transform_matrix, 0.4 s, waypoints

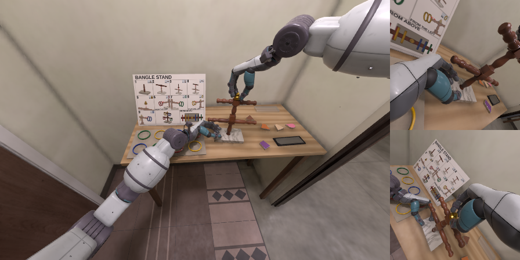R 762 -148 268, -1 0 -100, 80 60 -1, 17, tips 21 40 153, 34 78 154, 9 75 154. L 739 -82 48, 1 -94 -33, -99 -5 12, 30, tips 22 -33 153, 34 -83 155, 9 -83 154. Base. Camera 229 6 555, 72 5 -69, 7 -100 0
right matrix: -0.598 0.801 -0.007 0.762 0.801 0.598 -0.002 -0.148 0.002 -0.006 -1.000 0.268; gripper: 0.017; thumb: 0.021 0.040 0.153; index: 0.034 0.078 0.154; middle: 0.009 0.075 0.154
left matrix: 0.129 -0.992 0.007 0.739 -0.331 -0.049 -0.942 -0.082 0.935 0.119 -0.334 0.048; gripper: 0.030; thumb: 0.022 -0.033 0.153; index: 0.034 -0.083 0.155; middle: 0.009 -0.083 0.154
base: 0.000 0.000 0.000

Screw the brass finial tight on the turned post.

right matrix: -0.039 0.999 -0.004 0.763 0.999 0.039 -0.005 -0.147 -0.004 -0.004 -1.000 0.268; gripper: 0.001; thumb: 0.023 0.050 0.150; index: 0.033 0.072 0.152; middle: 0.009 0.071 0.152
left matrix: 0.138 -0.990 0.004 0.739 -0.336 -0.050 -0.940 -0.082 0.932 0.128 -0.340 0.043; gripper: 0.032; thumb: 0.021 -0.033 0.154; middle: 0.008 -0.086 0.156
